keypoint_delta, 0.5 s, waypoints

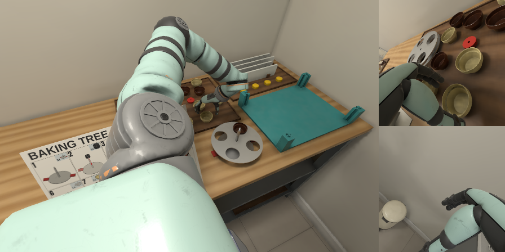R 574 228 -424, 0 100 0, 92 0 39, 81, tips 13 -10 103, 18 89 104, 3 90 105. L 66 549 560, 0 100 0, 97 0 -22, 68, tips 13 1 105, 18 -80 106, 3 -79 106. Base. Head 67 48. Camera 611, -2 75 66, 100 3 0

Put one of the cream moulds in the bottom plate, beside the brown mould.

R500500500 L497504502496499500504499497t500500500i500500500m500500500 B500500500
